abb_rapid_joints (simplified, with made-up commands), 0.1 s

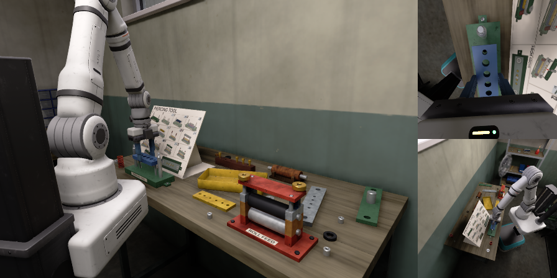R joints -1 18 136 -1 26 -54, 418 4 89, 0 0 -100, 82 -57 0, 47. Torso joints 541. Base. Camera -495 -453 402, 95 20 -25, 20 -98 -5
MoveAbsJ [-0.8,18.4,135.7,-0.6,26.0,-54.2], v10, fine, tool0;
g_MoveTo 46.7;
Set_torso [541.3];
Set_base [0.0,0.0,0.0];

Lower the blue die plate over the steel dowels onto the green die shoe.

MoveAbsJ [-0.9,18.5,135.7,-0.6,25.9,-54.1], v10, fine, tool0;
g_MoveTo 36.7;
